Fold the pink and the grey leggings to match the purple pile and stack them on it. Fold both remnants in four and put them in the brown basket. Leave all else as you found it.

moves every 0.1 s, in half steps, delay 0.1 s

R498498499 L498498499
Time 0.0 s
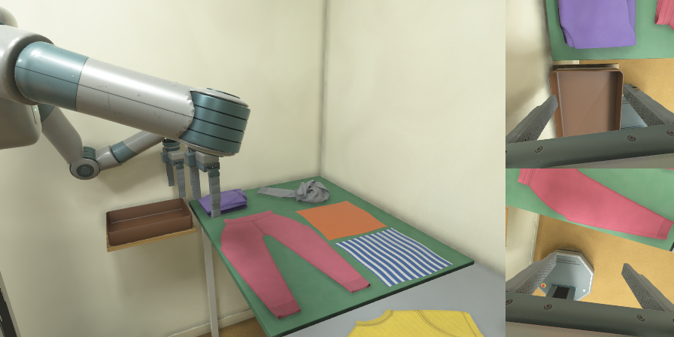C519 R466603471500600500553500415128e487525390 L417632570500600500553500415128e340592545

B503499499
B510496497
B520491494
B530487491
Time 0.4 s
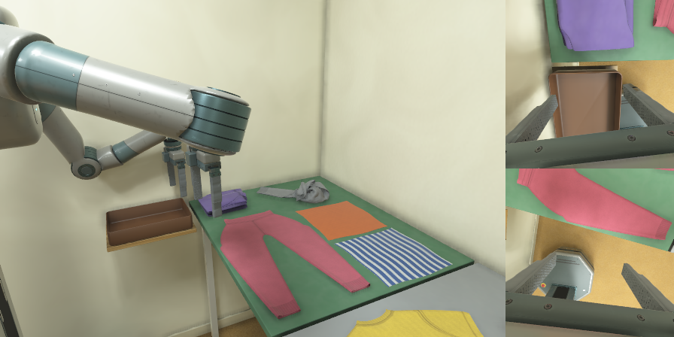C519 R469603471500600500552500415128e491525389 L421631570500600500553500415128e346591546

B538483488
B545481486
B550478484
B553477484
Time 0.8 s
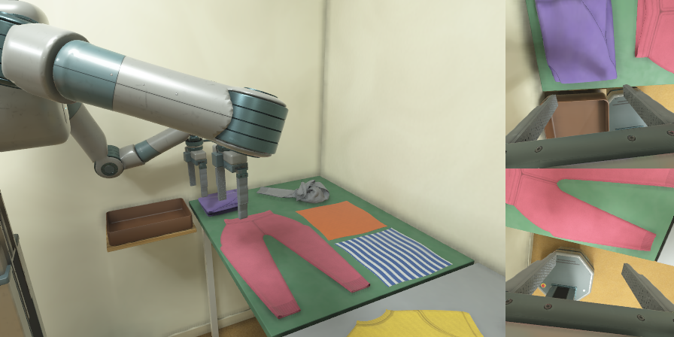C519 R491603469500600500549500413128e508525386 L447632570500600500549500413128e369591549

B553476483
B552477484
B549479484
B544481486
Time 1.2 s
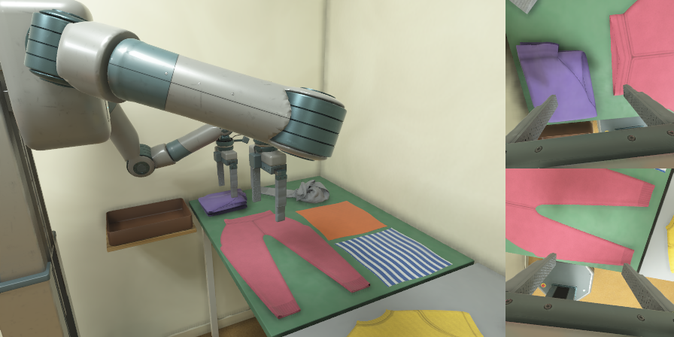C519 R516603464500600500545500411128e529525381 L477632568500600500545500411128e398592550

B537484488
B529488491
B519492494
B509496497
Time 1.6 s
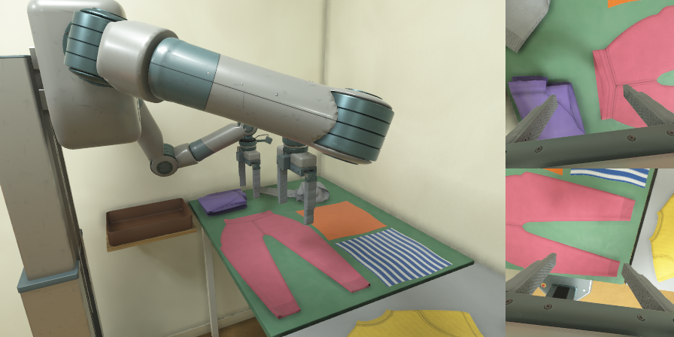C519 R530603461499600500542500409128e541525378 L494632566499600500542500409128e414592551

hold
hold
hold
hold
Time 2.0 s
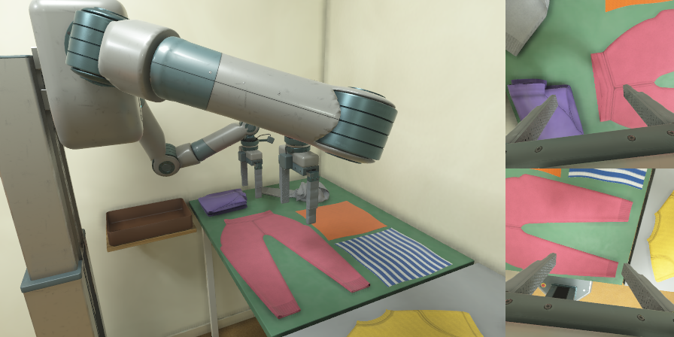C519 R529603461500600500542500409128e541525378 L494631566500600500542500409128e415592551

hold
hold
hold
hold
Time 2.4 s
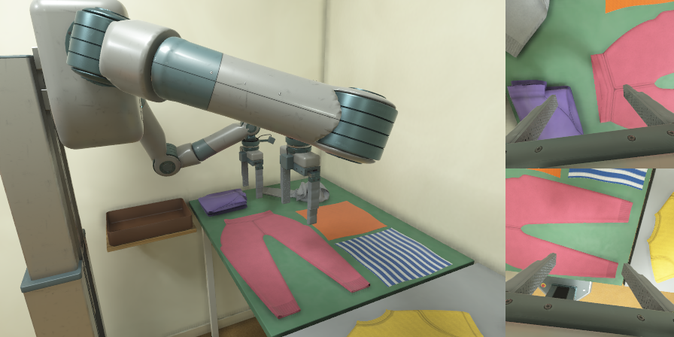C519 R530603461500600500542500409128e542525378 L495632566500600500542500409128e415591551

hold
R497498500
hold
hold
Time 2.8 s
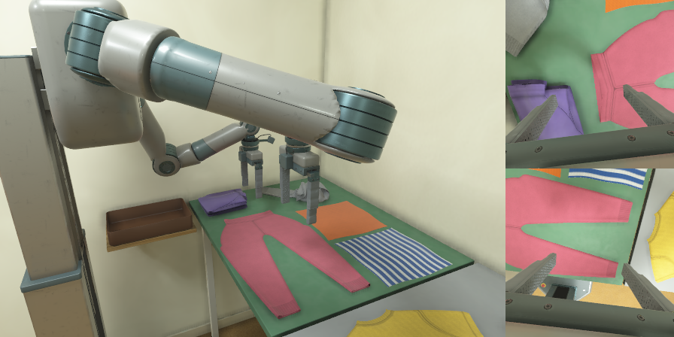C519 R530603461500600500542500409128e542525378 L494632566500600500542500409128e415591551

hold
hold
R494498501
R490500503503500502500
R485502507504502505500
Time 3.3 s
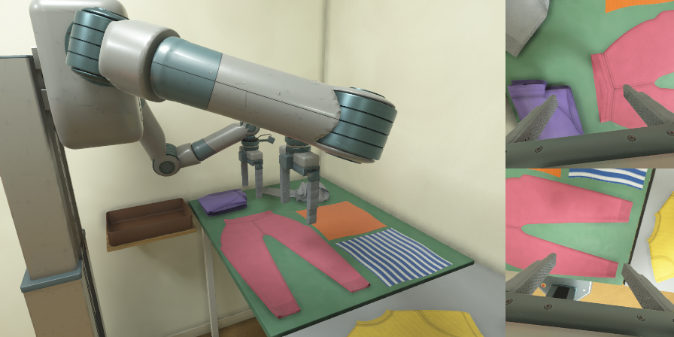C519 R530603462500600500542500409128e541525378 L494632566500600500542500409128e415591551

R478504511509502509500
R470506515510504510500e497504493
R462508520514504515500e497502490
R456508525516506516500e497504490
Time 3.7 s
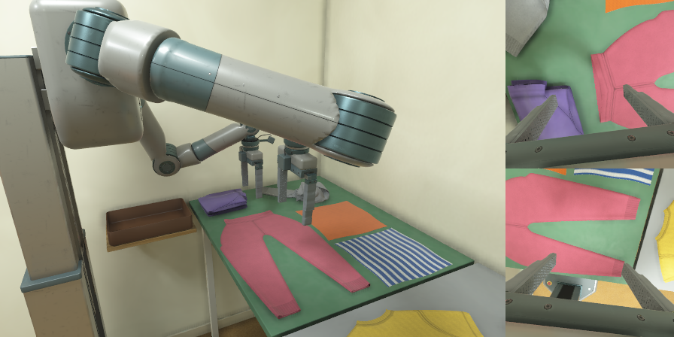C519 R526604464495600505540507409128e541526377 L494632566500600500542500409128e415591551

R448506529518508520500e495508487
R441504535521510522500e493510485
R435500540525512527500e491512481
R433496543527514528500e489514480
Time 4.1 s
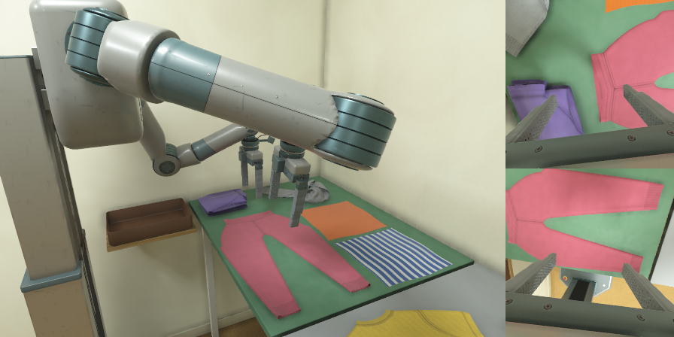C519 R518605469484597516534521408128e540528375 L494632566500600500542500409128e415592551

R429492545529516532500e488516479
R426486550530518533500e487516476
R426478553532522537500e486516475
R428470557534524539500e485516472
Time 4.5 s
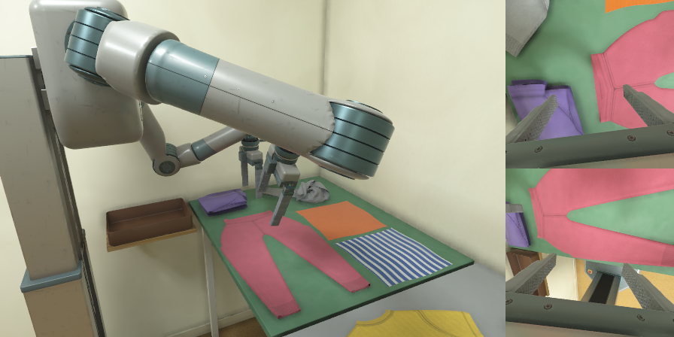C519 R507604476469589533520540411128e538530371 L494632566500600500542500409128e415591551

R433460558535528541500e483516471
R439452560536532542500e483516469
R448444561537536545500e481516467
R458438561537540545500e480518466
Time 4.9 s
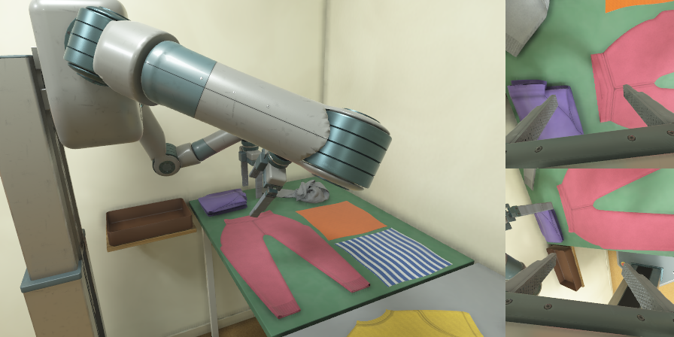C519 R497597486458573554495558419128e536532366 L494632566500600500542500409128e415591551

R473432559537542548500e480518466
R488426560536546550500e479520468
R508424562535552554500e480524473
R531424568535558559500e480528483
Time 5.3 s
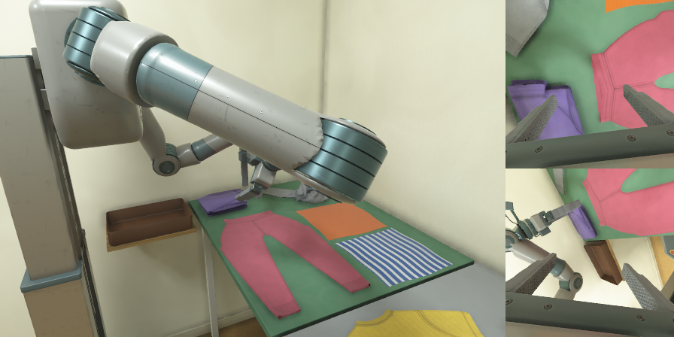C519 R494587495458549576460566436128e533535361 L494632566500600500542500409128e415591551

R555430575533566565500
R585442581528572571500
R614462585524578580500
R641486582522584587500e480570539
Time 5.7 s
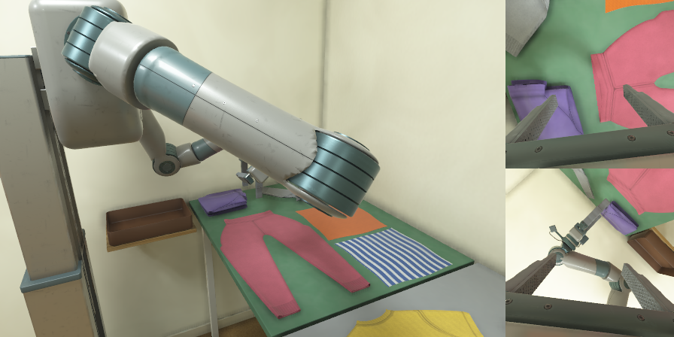C519 R505577507476523595420551468128e530540362 L494632566500600500542500409128e415591551

R660514568519590591500e475576546
R674546548516594592500e473578549
R679582523510598590500e469580551
R679614499506602589500e465580556
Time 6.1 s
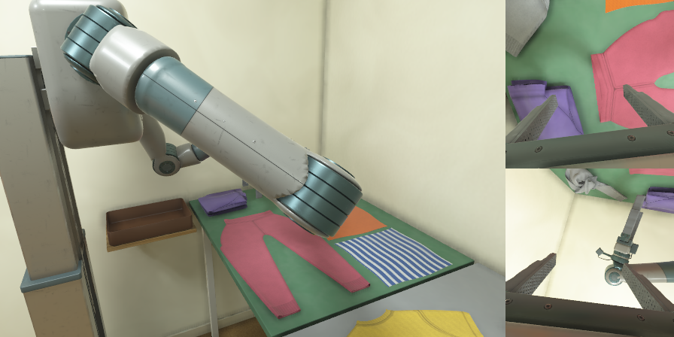C519 R531582517516512598401506516128e526552369 L494632566500600500542500409128e415591551

R668634476500602583500e461580558
R652636465494594574500e458578561
R633622464491582562500e455576561
R614602470488566552500e452572562
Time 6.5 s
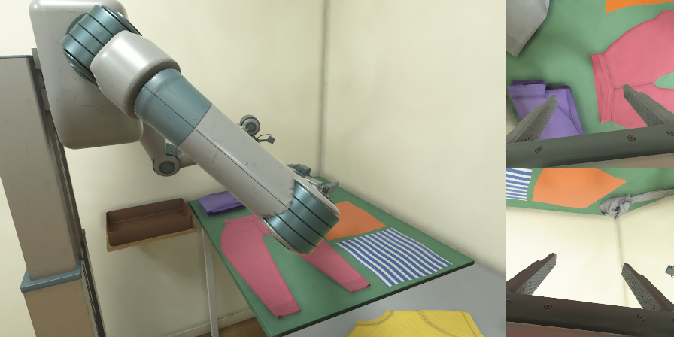C519 R557602513554528579427469561128e520564377 L494632566500600500542500409128e415591551

R595586476487552547500e450568560
R577578478487542547500e449564559
R557578474487534550500e448560556
R544582465491534555500e449556552
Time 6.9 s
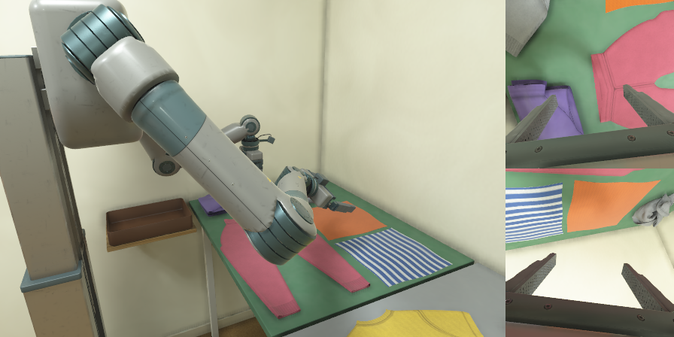C519 R571615510563549561455458579128e512574385 L494632566500600500542500409128e415591551

R536586445494540564500e456544545
R530582419498554572500e472530537
R524570400499564575500
R514554390498570572500
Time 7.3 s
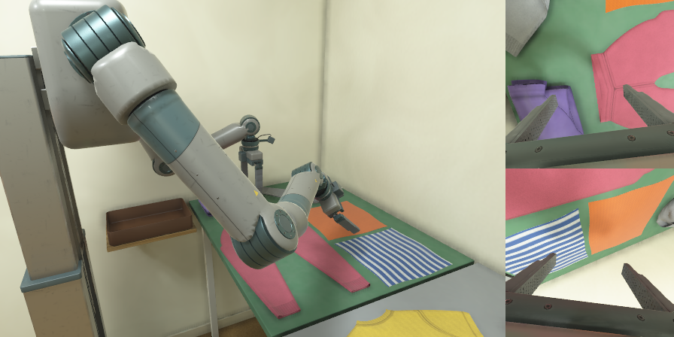C519 R577629499554571545494451587128e507580391 L494632566500600500542500409128e415592551

R505534389496570565500e515490510
R494522393493568559500e519484508
R487510400492564553500e523482506
R478504409493560549500e521484505
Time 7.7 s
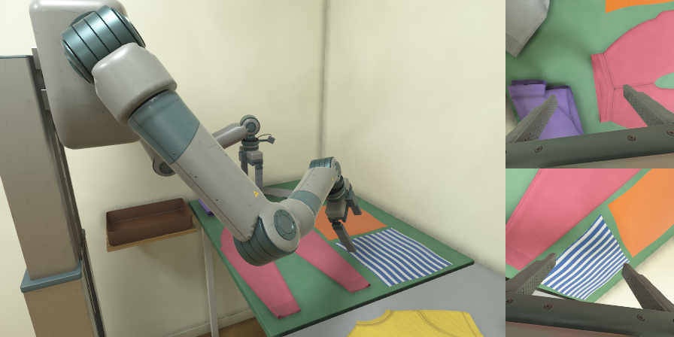C519 R577634482539588525541459581128e508578391 L494632566500600500542500409128e415591551

R474498416491556545500e520484507
R471494423490552542500e518486505
R469490432491548538500e517486507
R469486439490542535500e517488507
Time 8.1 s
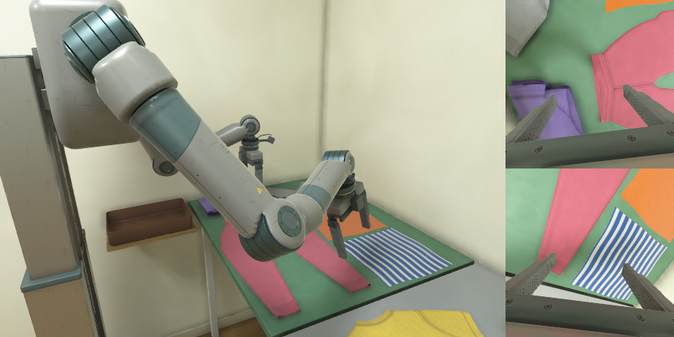C519 R573633470523597512571475566128e511576391 L494632566500600500542500409128e415591551

R469484447491538530500e515488506
R469482454490532528500
R472482460491528523500
R475482466493522520500
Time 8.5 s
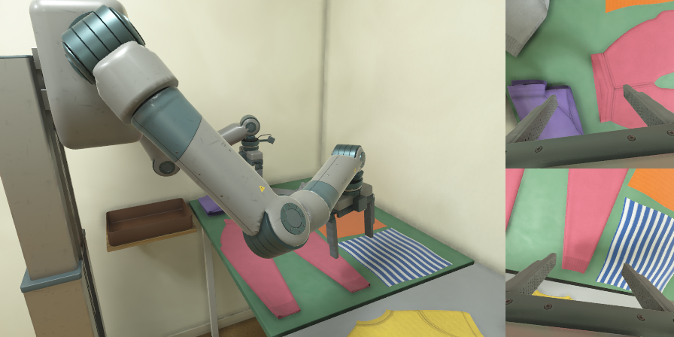C519 R569631462509600504585490552128e513575391 L494632566500600500542500409128e415592551

R480486473493518517500
R483488479494514513500
R489490485496510509500
R492492490
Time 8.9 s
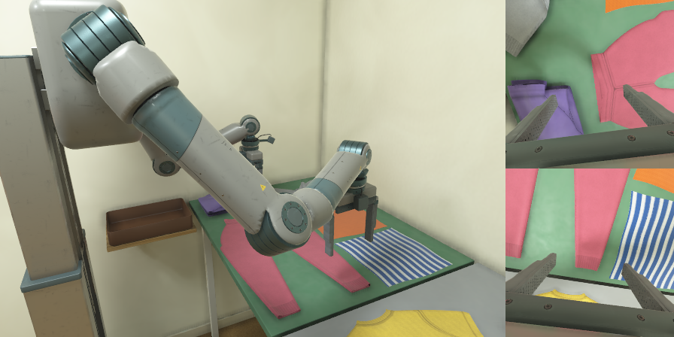C519 R566629459501600501590499544128e513574392 L494632566500600500542500409128e415592551

R495496494498504503500
hold
hold
R497498500500500500500
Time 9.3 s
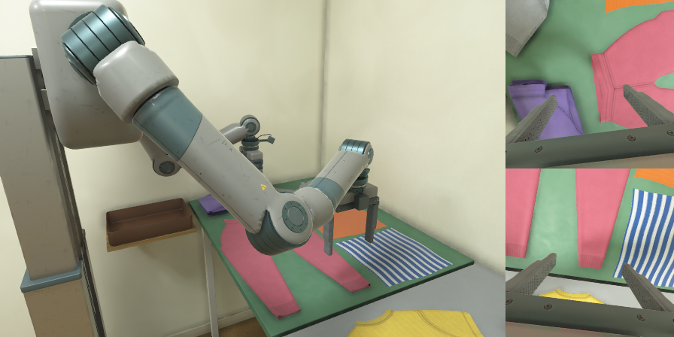C519 R566629458500600500591500542128e514574392 L494632566500600500542500409128e415592551

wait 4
R497496498
hold
hold
hold
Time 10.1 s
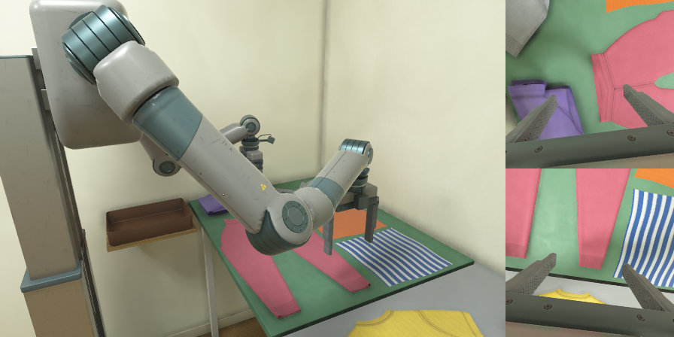C519 R565629458500600500590500543128e513574392 L494632566500600500542500409128e415592551

R497500500500500500497 L502500497500494500497
R497504500500500500490 L508504496500486500490
R500508500 L516506491500476500500
R502512501500500500494 L521510488500466500494
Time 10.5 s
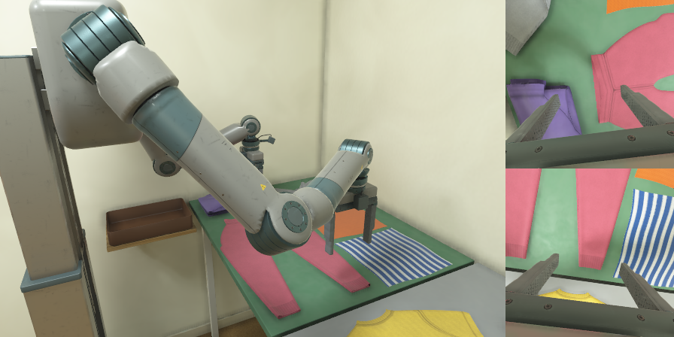C519 R565629458500600500590500543118e513574392 L495632565500600500547500412118e417592549

R502514501 L526512484500462500500
R503514502501500498493 L526512484500458500493
R502514501 L526512484501458498500
R502516501500500500493 L526512484501458498493
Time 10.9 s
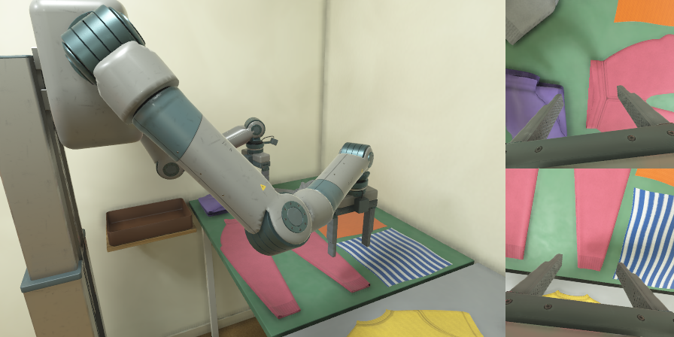C519 R566632458500600500590500543105e513574392 L500634563499600500565500424105e421593543

R502516501500500500500 L528512485501458498500
R503514502500500500494 L529514483500458500494
R503514502 L528512485500458500500
R503514502500500500493 L529514483500458500493
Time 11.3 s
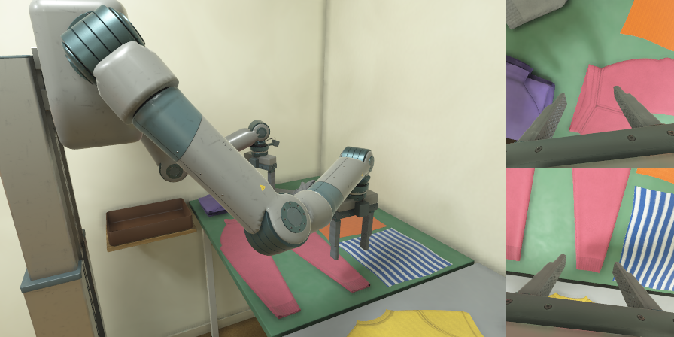C519 R567635459500600500590500543092e513575393 L504637561500600500581500441092e426593537

R503516502 L528512485501458498500
R503516502501500498494 L528514485501458498494
R502516501 L526512484500458500500
R502514501501500498493 L526512484500458500493
